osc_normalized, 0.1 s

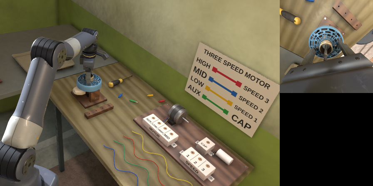R 644 -54 138, 2 -2 -100, -97 -23 -1, 81. Base. Camera -387 -394 869, 80 5 -60, 17 -98 14

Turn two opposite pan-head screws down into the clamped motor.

[-0.002, -0.002, -0.013, -0.001, 0.001, 0.027, -0.48, 0.000, 0.000, 0.000]
